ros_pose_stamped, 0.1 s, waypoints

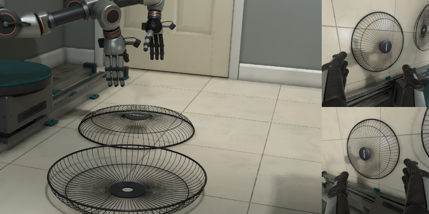R 477 85 284, 7 40 -91, 8 -92 -39, 126, tips 0 -75 145, 23 74 147, 0 74 147, -23 74 147. L 472 464 285, 8 -41 -91, -6 -91 40, 126, tips 0 76 145, 23 -74 147, 0 -74 147, -23 -74 147. Camera 1110 -1601 689, -26 92 -29, 96 28 4
right_pose: {position: {x: 0.4772, y: 0.0846, z: 0.2840}, orientation: {x: -0.978, y: -0.032, z: -0.043, w: 0.203}}
right_gripper: {position: 0.1261}
right_thumb: {thumb_x: 0.0000, thumb_y: -0.0754, thumb_z: 0.1450}
right_index: {index_x: 0.0230, index_y: 0.0737, index_z: 0.1467}
right_middle: {middle_x: 0.0000, middle_y: 0.0737, middle_z: 0.1467}
right_ring: {ring_x: -0.0230, ring_y: 0.0737, ring_z: 0.1467}
left_pose: {position: {x: 0.4723, y: 0.4645, z: 0.2848}, orientation: {x: 0.977, y: -0.023, z: 0.046, w: 0.206}}
left_gripper: {position: 0.1261}
left_thumb: {thumb_x: 0.0000, thumb_y: 0.0758, thumb_z: 0.1449}
left_index: {index_x: 0.0230, index_y: -0.0741, index_z: 0.1465}
left_middle: {middle_x: 0.0000, middle_y: -0.0741, middle_z: 0.1465}
left_ring: {ring_x: -0.0230, ring_y: -0.0741, ring_z: 0.1465}

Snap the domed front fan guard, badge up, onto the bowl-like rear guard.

right_pose: {position: {x: 0.4770, y: 0.0847, z: 0.2486}, orientation: {x: -0.977, y: -0.034, z: -0.046, w: 0.204}}
right_thumb: {thumb_x: 0.0000, thumb_y: -0.0753, thumb_z: 0.1451}
right_index: {index_x: 0.0230, index_y: 0.0736, index_z: 0.1468}
right_middle: {middle_x: 0.0000, middle_y: 0.0736, middle_z: 0.1468}
right_ring: {ring_x: -0.0230, ring_y: 0.0736, ring_z: 0.1468}
left_pose: {position: {x: 0.4722, y: 0.4644, z: 0.2490}, orientation: {x: 0.977, y: -0.025, z: 0.048, w: 0.204}}
